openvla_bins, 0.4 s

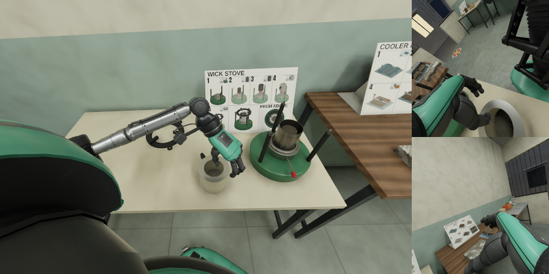R 556 141 13, -2 -37 93, 85 -50 -18, 96, tips 15 -12 123, 21 106 124, 4 106 125, -13 107 122, -28 104 102. L 63 101 526, 4 68 73, -80 -42 43, 46, tips 15 -17 124, 24 -78 125, 6 -77 125, -10 -40 66, -22 -39 60. Base. Head 30 43. Camera 597, -4 -68 -73

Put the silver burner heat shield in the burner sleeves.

128 128 128 128 128 128 255 128 128 128 128 128 128 128 128 128 128 128 128 128 128 128 130 137 138 128 128 128 110 128 125 128 128 129 128 128 129 128 128 128 128 128 128 128 128 128 128 128 128
